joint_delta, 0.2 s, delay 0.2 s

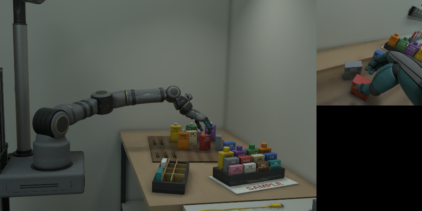R joints -50 80 -86 48 53 54 80, 703 178 97, 44 24 -87, 49 -87 1, 34, tips 13 16 105, 18 63 105, 4 63 106. Torso joints 517. Base. Camera 170 -1405 470, 19 97 -16, 98 -19 2

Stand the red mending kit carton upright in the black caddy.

R497505500505499498506501t500501500i500500500m500500500 B500500500
